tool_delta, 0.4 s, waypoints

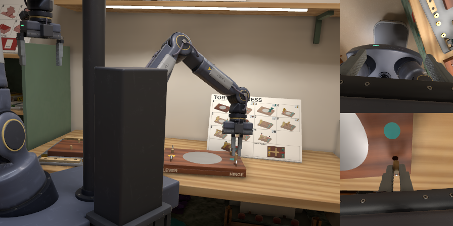R 273 356 1178, -2 97 -25, 100 0 -6, 10. L -403 32 1007, 0 100 0, 64 0 77, 110. Base. Camera 436, 1 17 98, 100 -4 0

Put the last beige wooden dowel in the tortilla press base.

R501498505500500500490 L500500500
